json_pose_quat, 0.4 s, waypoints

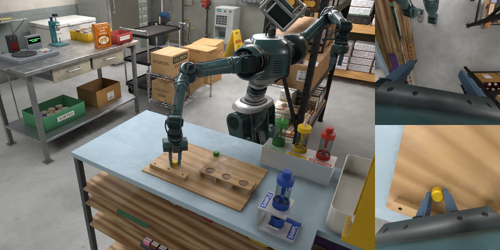R 55 -722 26, 0 -1 -100, 57 82 -1, 29. L 304 246 351, 0 0 -100, -1 100 0, 110. Base. Camera 963 -1516 861, -64 61 -47, 69 73 1
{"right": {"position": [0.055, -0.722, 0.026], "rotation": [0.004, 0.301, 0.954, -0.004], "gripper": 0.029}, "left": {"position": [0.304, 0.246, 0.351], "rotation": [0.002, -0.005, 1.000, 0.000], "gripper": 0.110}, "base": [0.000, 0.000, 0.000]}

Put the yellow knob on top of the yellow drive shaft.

{"right": {"position": [0.090, -0.686, 0.088], "gripper": 0.001}}
